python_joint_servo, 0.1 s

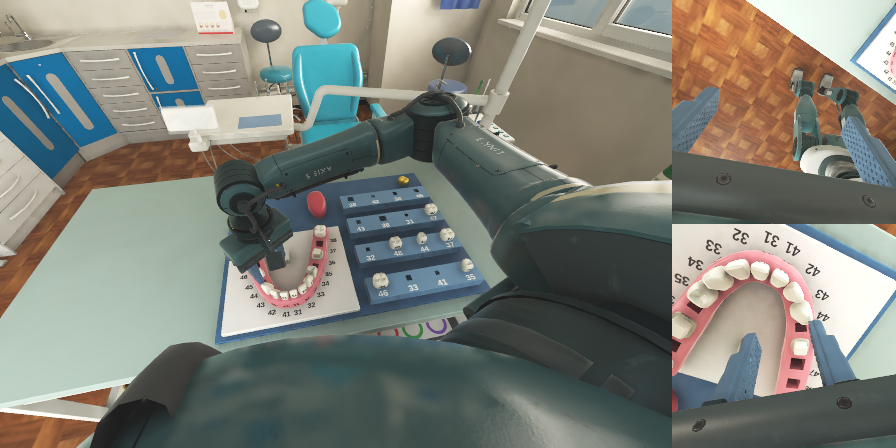R joints 84 27 -96 108 -98 83 65, 394 -57 109, 0 0 -100, -30 95 0, 44. L joints 157 56 -122 97 -53 112 -142, 361 321 470, 0 0 -100, 0 -100 0, 110. Torso joints 473. Base. Head -30 48. Camera 97 -39 539, 58 -34 -74, -50 -87 0
right.servo_j([1.465, 0.463, -1.680, 1.887, -1.714, 1.451, 1.136])
right.gripper.move(0.044)
left.servo_j([2.734, 0.975, -2.131, 1.688, -0.920, 1.949, -2.482])
left.gripper.move(0.110)
torso.move(0.473)
base.move(0.000, 0.000, 0.000)
head.move(-0.525, 0.839)

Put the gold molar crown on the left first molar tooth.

right.servo_j([1.483, 0.601, -1.668, 1.912, -1.690, 1.458, 1.020])
right.gripper.move(0.061)
left.servo_j([2.734, 0.974, -2.131, 1.686, -0.920, 1.950, -2.482])
head.move(-0.522, 0.838)
